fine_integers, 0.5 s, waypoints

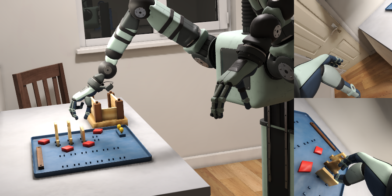R 494 -456 100, 11 -2 -99, 94 -31 11, 20, tips 12 23 105, 20 56 105, 5 56 105, -8 34 55. L 437 352 266, 0 0 -100, -100 0 0, 81, tips 13 10 103, 18 -89 104, 3 -89 105, -11 -90 102. Base. Camera 1144 1218 554, -48 -85 -22, -86 50 -7
49437,-45551,10049,24737,17956,1119,2010,1217,2298,10450,1988,5582,10521,541,5553,10539,-834,3393,5545,43703,35208,26599,22203,-22201,-15,8060,1262,1028,10332,1774,-8899,10427,336,-8948,10526,-1055,-9013,10208,0,0,0

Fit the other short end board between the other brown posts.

49604,-45294,5273,24425,18398,1100,1984,1238,2325,10446,1947,5510,10548,544,5545,10542,-834,3392,5555,43707,35198,26597,22207,-22203,-25,8060,1262,1028,10332,1774,-8899,10427,336,-8948,10526,-1055,-9013,10208,-1,-1,2
